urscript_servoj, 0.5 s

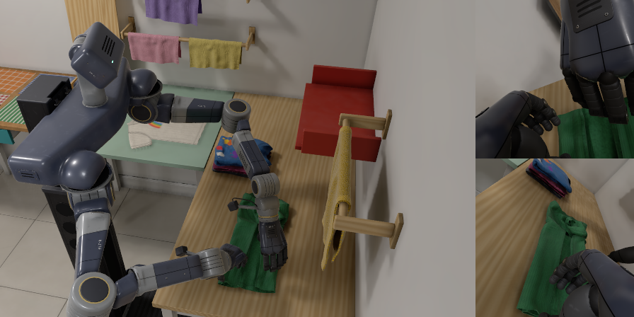R joints 64 83 -110 101 114 -42 -57, 419 -161 869, 1 7 -100, 23 97 7, 41, tips 15 19 125, 21 75 125, 4 75 125, -13 74 122, -28 77 109. L joints 5 81 -96 64 92 -48 -14, 531 -110 880, -2 6 -100, -35 94 6, 40, tips 15 -19 124, 21 -74 125, 4 -75 126, -12 -75 121, -27 -77 109. Torso joints 568. Base. Camera 591 -945 1982, -13 75 -64, 99 17 0
servoj([1.1126, 1.4553, -1.9241, 1.7605, 1.9975, -0.7406, -0.9932]) # right
rq_move(147) # right
set_thumb([0.015, 0.019, 0.125]) # right
set_index([0.021, 0.075, 0.125]) # right
set_middle([0.004, 0.075, 0.125]) # right
set_ring([-0.013, 0.074, 0.122]) # right
set_little([-0.028, 0.077, 0.109]) # right
servoj([0.0884, 1.4104, -1.6754, 1.1092, 1.6033, -0.8337, -0.2404]) # left
rq_move(148) # left
set_thumb([0.015, -0.019, 0.124]) # left
set_index([0.021, -0.074, 0.125]) # left
set_middle([0.004, -0.075, 0.126]) # left
set_ring([-0.012, -0.075, 0.121]) # left
set_little([-0.027, -0.077, 0.109]) # left
set_torso([0.568])
set_base([0.000, 0.000, 0.0000])

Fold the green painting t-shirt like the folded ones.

servoj([1.0588, 1.4021, -1.8916, 1.6630, 2.0622, -0.8892, -1.2039]) # right
set_middle([0.004, 0.075, 0.126]) # right
set_ring([-0.013, 0.075, 0.122]) # right
servoj([-0.0861, 1.3433, -1.5958, 0.8593, 1.6769, -0.8665, -0.4903]) # left
rq_move(147) # left
set_thumb([0.015, -0.018, 0.124]) # left
set_index([0.021, -0.075, 0.125]) # left
